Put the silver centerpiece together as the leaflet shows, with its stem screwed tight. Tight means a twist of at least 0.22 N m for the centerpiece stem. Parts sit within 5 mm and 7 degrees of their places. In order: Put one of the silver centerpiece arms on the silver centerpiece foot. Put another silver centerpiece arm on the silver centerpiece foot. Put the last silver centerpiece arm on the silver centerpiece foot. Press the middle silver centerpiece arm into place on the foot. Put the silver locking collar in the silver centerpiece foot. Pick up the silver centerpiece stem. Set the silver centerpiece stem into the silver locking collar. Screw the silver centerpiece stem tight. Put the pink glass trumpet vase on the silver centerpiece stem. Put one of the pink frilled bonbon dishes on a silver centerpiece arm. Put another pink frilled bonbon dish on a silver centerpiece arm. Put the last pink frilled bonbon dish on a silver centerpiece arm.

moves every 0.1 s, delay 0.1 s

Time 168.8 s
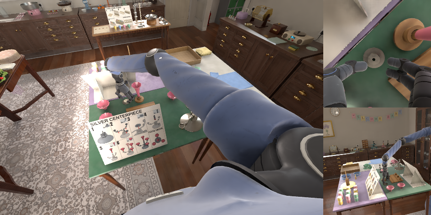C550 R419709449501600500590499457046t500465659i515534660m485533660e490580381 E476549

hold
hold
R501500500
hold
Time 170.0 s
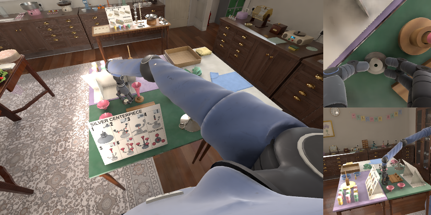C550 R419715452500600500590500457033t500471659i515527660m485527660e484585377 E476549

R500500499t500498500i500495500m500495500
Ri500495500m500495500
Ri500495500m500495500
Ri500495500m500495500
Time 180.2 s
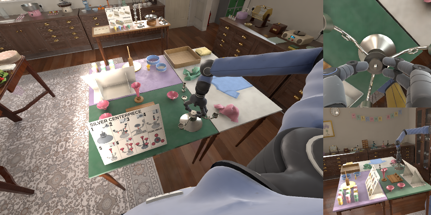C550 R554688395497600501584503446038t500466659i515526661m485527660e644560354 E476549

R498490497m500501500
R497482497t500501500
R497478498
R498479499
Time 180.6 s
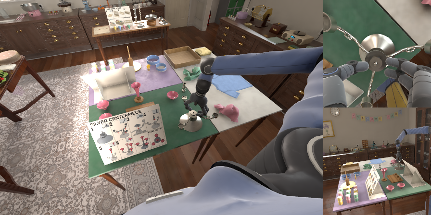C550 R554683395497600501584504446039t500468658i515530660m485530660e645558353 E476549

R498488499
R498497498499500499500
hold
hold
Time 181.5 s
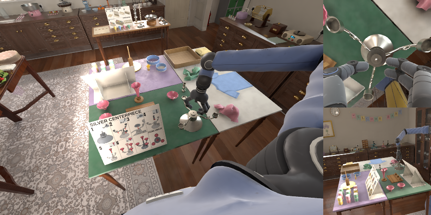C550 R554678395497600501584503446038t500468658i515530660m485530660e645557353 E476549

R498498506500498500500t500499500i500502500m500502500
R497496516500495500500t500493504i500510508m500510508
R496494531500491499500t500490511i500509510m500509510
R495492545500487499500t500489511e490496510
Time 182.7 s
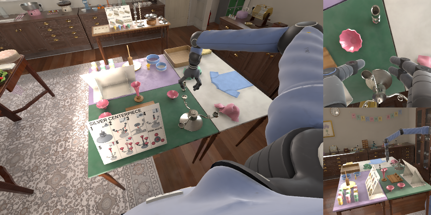C550 R550675453499600499600501501063t500456671i515543672m485542672e612553378 E476549

R495516554501484499500e455514522
R495515548502486500500e454510520
R497515532502491499500e463506515
R498513516502495499500e476507509
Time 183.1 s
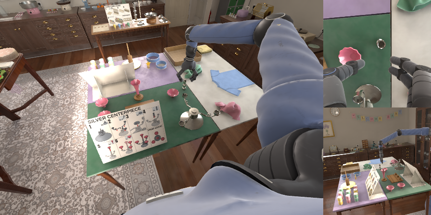C550 R548678476499600498597501524063t500456671i515543672m485542672e593550387 E476549

R499510504
hold
hold
R499500498501500500500
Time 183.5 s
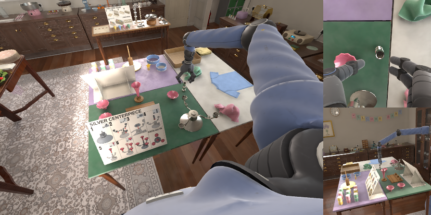C550 R548684479500600500596500527063t500456671i515543672m485542672e591554388 E476549

hold
hold
hold
hold
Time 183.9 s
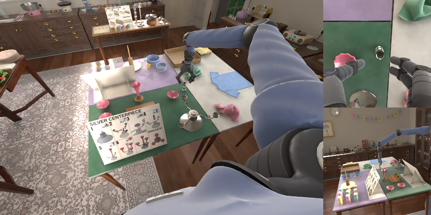C550 R548684479500600500596500527063t500456671i515543672m485542672e591554387 E476549

hold
hold
hold
R500499498
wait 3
R499506502t500504495i500495493m500495493
R500513505t500506491
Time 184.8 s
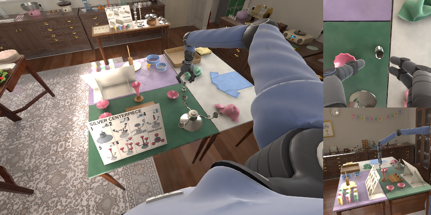C550 R548684479500600500596500527063t500456671i515542672m485542672e590555388 E476549

R501522508i500496493m500496493
R502528509i500496493m500496493
R501531505i500496494m500496494
R500529501t500500499i500496496m500496496
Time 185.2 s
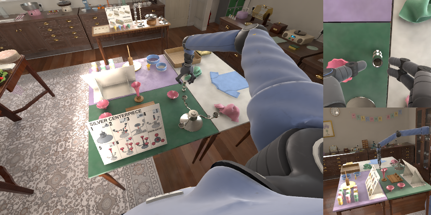C550 R549695484500600500596500527050t500462662i515535663m485535662e583562390 E476549

R500523498t500501498i500496499m500496499
R500517497t500503497i500495500m500495500
R500508498t500504498i500495500m500495500
R499503498t500504499i500495500m500495500
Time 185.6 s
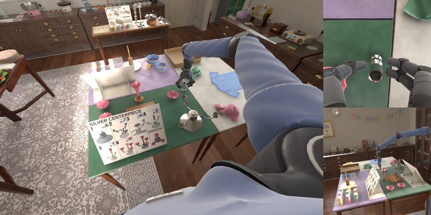C550 R549704484500600500596500527043t500464659i515530660m485530660e580567390 E476549

Rt500503500i500495500m500495500
Rt500505500i500495500m500495500
Rt500506500i500495500m500495500
Ri500495500m500495500
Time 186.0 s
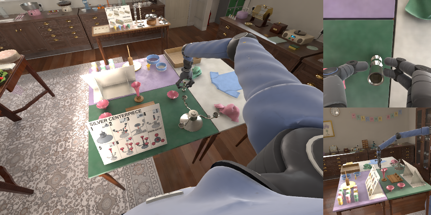C550 R549704484500600500596500527033t500469658i515525660m485524660e581567390 E476549

Rt500504500i500495500m500495500
Rt500499500i500495500m500495500
Ri500495500m500495500
Ri500495500m500501500
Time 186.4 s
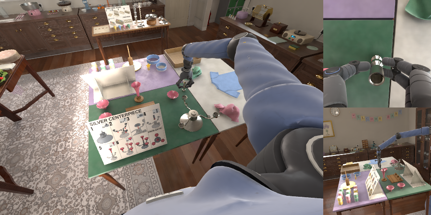C550 R549704484500600500596500527025t500472659i515519660m485519660e581567390 E476549

Ri500495500m500501500
Rt500503500i500499500m500499500
Rt500510497i500495497m500493497
Rt500517493i500490494m500488494
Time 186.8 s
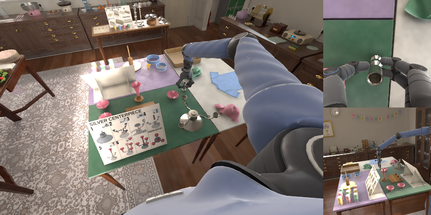C550 R549704484500600500596500527023t500472659i515517661m485518660e581567390 E476549

Rt500517492i500488493m500488494
Rt500513494i500489494m500489495
Rt500514494i500487493m500487494
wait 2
R499492497
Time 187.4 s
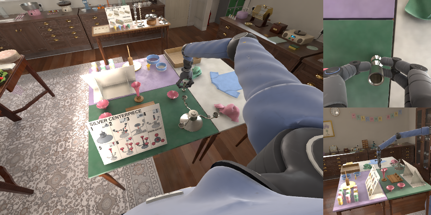C550 R549704484500600500596500527021t500474658i515517661m485519660e581567390 E476549

R500482496
R502468488500498500500t500514493i500486492m500486493
R503458477500496500500t500513494i500487492m500487493
R505458463499493500500t500515493i500485492m500485493
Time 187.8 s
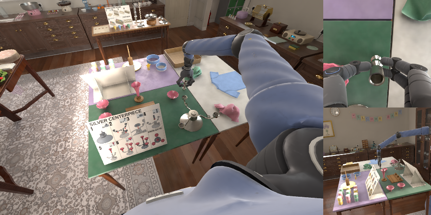C550 R550694480500600501596499529021t500474658i515517661m485519661e591558387 E476549

R506465452499490500500t500517492i500484491m500484492
R507471445499489500500t500519491i500482490m500482491
R507474442498489500500m500482490
R507477441498488500500i500482489
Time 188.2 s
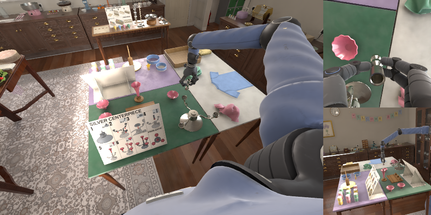C550 R553680460500600502590499543020t500475659i515517662m485519661e613548377 E476549

R507479441498488500500e544493472
R507481440498488500500e543495470
R507483439498488500500e542499468
R507485438498488500500e541503466
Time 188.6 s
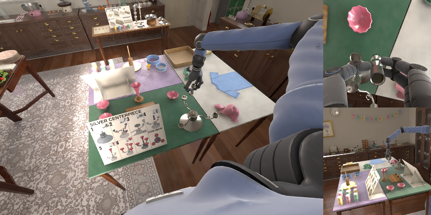C550 R557670434500600502581499559020t500475659i515517662m485519661e631544365 E476549

R507485438498488500500e540504466
R508488438498488500500e539507465
R507492439498488500500
R507500441498488499500
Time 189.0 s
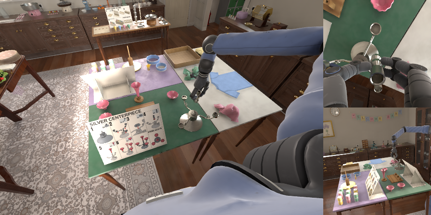C550 R560667408500600501569499572020t500475659i515517662m485519661e645548352 E476549

R506504447498489499500
R503508464499493500500
R500512481499497500500
R499508492
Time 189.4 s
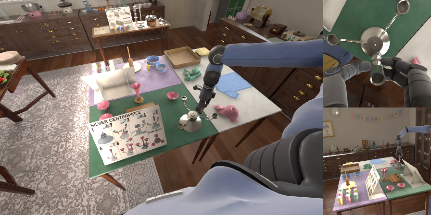C550 R563670390500600501559499581020t500475659i515517662m485519661e651551346 E476549

hold
R499500498499500500500
hold
hold
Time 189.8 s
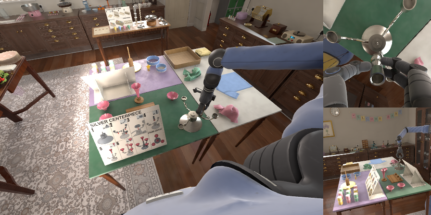C550 R563671388500600500559500581020t500475659i515517662m485519661e651551346 E476549

R498499499
hold
hold
hold
hold
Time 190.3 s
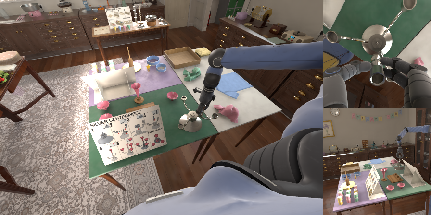C550 R563671389500600500559500581020t500475659i515517662m485519661e651551346 E476549

hold
R497500499
Rt500518492i500482488m500482489
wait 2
R498499499
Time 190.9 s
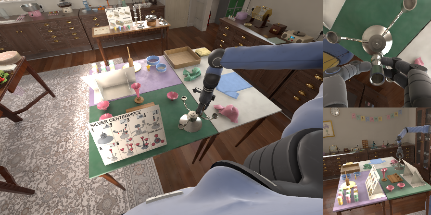C550 R563671389500600500559500581020t500475659i515517662m485519661e651551346 E476549

R496499500
R495500501
R494500501501500500500
R494500501
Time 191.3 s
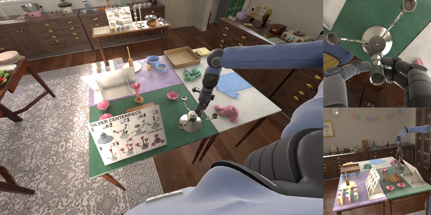C550 R561672390500600500559500581020t500475659i515517662m485519661e650551348 E476549

R494500501
R494500501
R493500502501500499500
R493500502
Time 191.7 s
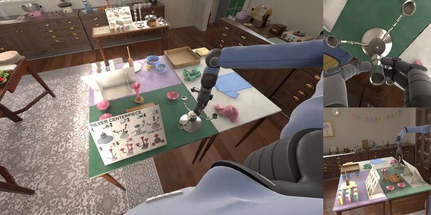C550 R559672391501600501559498581020t500475659i515517662m485519661e648551350 E476549

R493500501
R494500501501500500500
R495499502
R495499502
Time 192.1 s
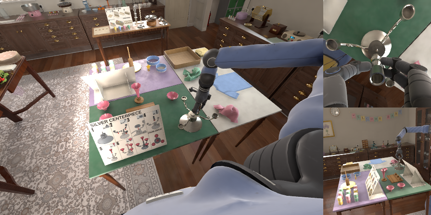C550 R558672392501600502559497581020t500475659i515517662m485519661e646551352 E476549

R494500501
R493500501501500499500
R493500502t500517492i500481487
R494500502
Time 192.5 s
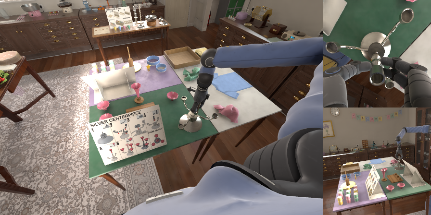C550 R555672394502600503558496581020t500475659i515517662m485519661e644551354 E476549

R494500501
R494500501501500500500
R494501501
R495501501
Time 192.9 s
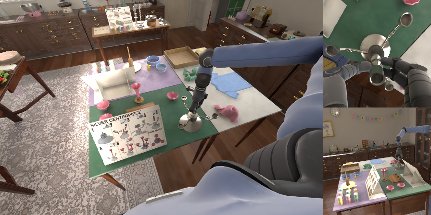C550 R553673395502600504558496581020t500475659i515517662m485519661e642551356 E476549

R495502500
R496503499
R498504499
R499504499
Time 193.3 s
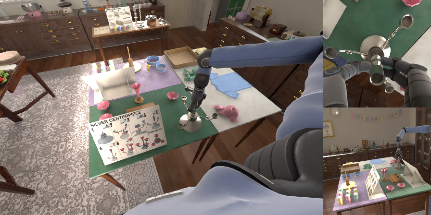C550 R553674396502600504558496581020t500475659i515517661m485519661e641551357 E476549

R500499498
hold
hold
hold
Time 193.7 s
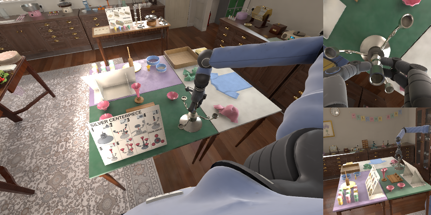C550 R553674396502600504558496581020t500474659i515517661m485518661e641551356 E476549

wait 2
R498499498
R498498499501500499500
R498498499
R498500498
R498503498
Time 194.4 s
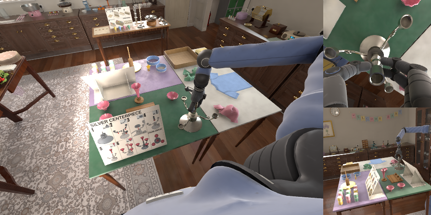C550 R553674396503600505558494581020t500474659i515517661m485518661e641551357 E476549

R499504499
R499504499
R498505499
R498505499
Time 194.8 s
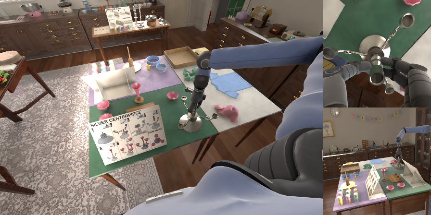C550 R553676396503600505558494581020t500474659i515517661m485518661e640552357 E476549

R498505498
R499499498t500517493m500481488
hold
hold
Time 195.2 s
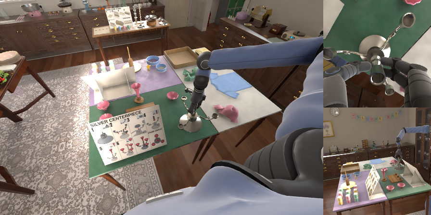C550 R553676396503600505558495581020t500475659i515517661m485519661e641552357 E476549

hold
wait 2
R498499498500513499500
R498499498501527500500
R498499498501537500500
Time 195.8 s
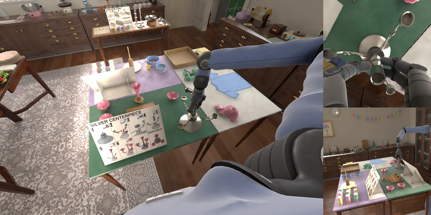C550 R553676396504600504569495572020t500475659i515517661m485519661e640553358 E476549

R498499498501543500500
R498499498501546500500e508502493
R498499497501547500500
R498499497500546500500
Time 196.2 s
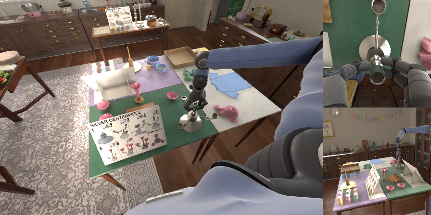C550 R553676396505600502599494515020t500475659i515517661m485519661e638553359 E476549

R498499497500546500500e510503491
R497499497501547500500
R497499497501548500500
R497499497501549500500t500516494i500481486e512504489
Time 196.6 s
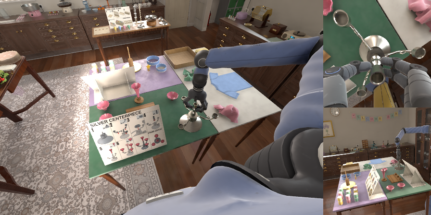C550 R553676395505600498584495446020t500475659i515517661m485519661e638554359 E476549

R497499497501549500500
R497499497500549500500
R496499498500548501500e514503487
R496499498500548500500e514502486
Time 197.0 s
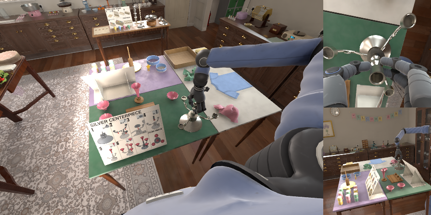C550 R553676395502600495525495403020t500474659i515517661m485518661e640554358 E476549

R496499498501549500500e514505486
R496500498501549500500e515505485
R496499499500548501500e516504484
R497499499500548501500e515502485
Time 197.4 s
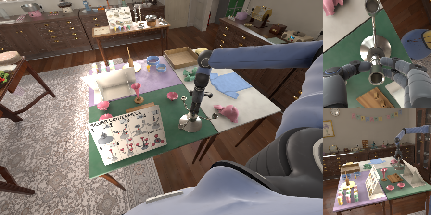C550 R553677395499600496452496412020t500474659i515516661m485518661e642556355 E476549

R497500499500547501500
R497500499500547501500
R497499499500546501500
R497499499500546501500
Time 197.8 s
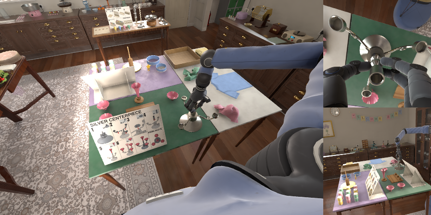C550 R552676395496600499406496466020t500474659i515516661m485518661e644556353 E476549

R497500499500546501500e512501487
R498500499500546501500
R498500499500546501500
R498500499500546501500
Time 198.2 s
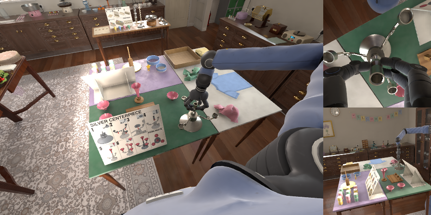C550 R552676395496600502407495535020t500474659i515516661m485518661e645557353 E476549

R498499499501545501500
R498499499501544501500e510500490
R498500499501544501500
R498499499501546501500
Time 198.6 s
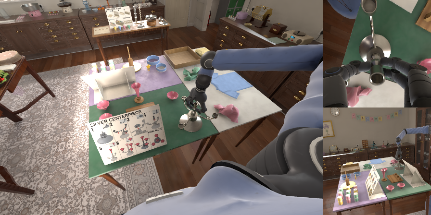C550 R552674396498600505449495586020t500474659i515516661m485518661e644555353 E476549

R498499498500539501500
R498499498500531501500
R498499498501519500500
hold
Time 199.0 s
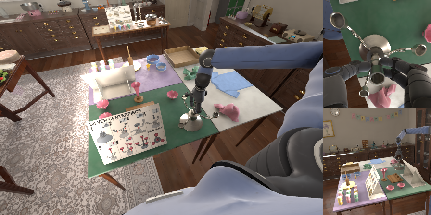C550 R552674396500600505501495600020t500474659i515516661m485518661e643556354 E476549

hold
R498500498t500514495i500485490m500484490
Rt500505499i500494497m500494497
Rt500499500i500501500m500501500
Rt500498500i500502500m500502500
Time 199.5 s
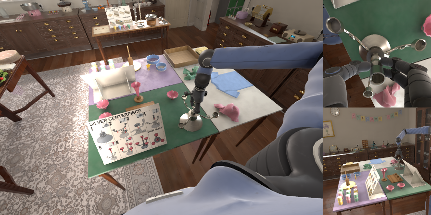C550 R552674396500600505504495600021t500474659i515517661m485519661e643556355 E476549

Rt500496500i500504500m500504500
R499501498500500500500t500496500i500505500m500504500
Rt500493501i500510499m500510499
R499500498t500498500i500508499m500507499
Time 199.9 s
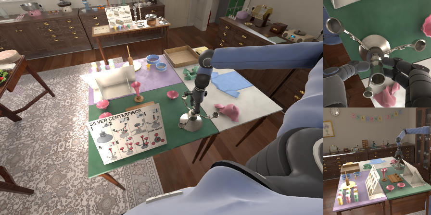C550 R553674396500600506504494600031t500469659i515522661m485524661e644556354 E476549

Rt500502499m500504499
Rt500504499
hold
hold
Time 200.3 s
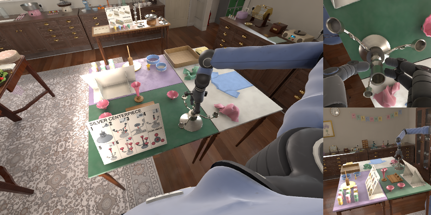C550 R552674396500600506504494600034t500471659i515528660m485528661e644556354 E476549

R498500498500498500500
R498500498500489500500
R499500499499477500500
R499500499499466499500
R498500498499459499500
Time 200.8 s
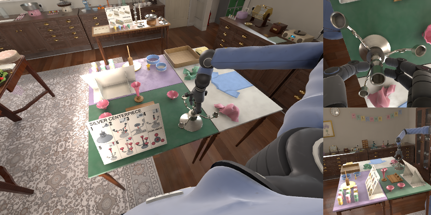C550 R553674396499600505479495598034t500471659i515528660m485528661e644556354 E476549

R497500498499456499500e511499488
R498500498499455499500
R498500498499454499500
R498501498499454499500
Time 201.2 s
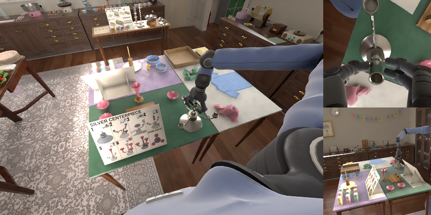C550 R552676395498600502422497562034t500471659i515528660m485528661e644558354 E476549

R498500498499454499500e508498492
R498500498499454498500
R498499498500454498500
R498500498500454499500
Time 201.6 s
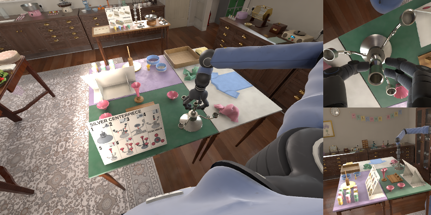C550 R552675395499600500400499496034t500471659i515528660m485528661e643556355 E476549

R499500498500454499500e508498492
R499500497500454499500
R498500498500454499500
R499500498500454499500
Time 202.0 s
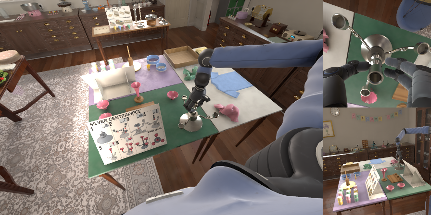C550 R552674395500600500427499432034t500471659i515528660m485528661e642555356 E476549

R499500498500454499500t500501500e510499490
R499500498500454499500
R499500498500454499500
R500500498500454499500
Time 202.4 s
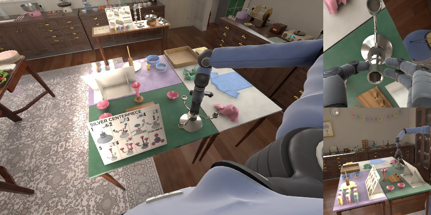C550 R553675395501600500489500401034t500471659i515528660m485528661e642555356 E476549

R500500499500454500500e512499488
R499500499500454500500
R499500499500454500500
R499500498499454499500
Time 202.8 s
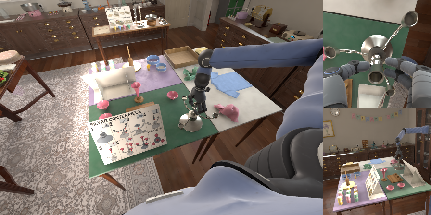C550 R553675395500600500557500418034t500471659i515528660m485528661e642554356 E476549

R499500499500454499500e510500489
R499500499500454500500
R499501499499454500500
R499501499500454500500
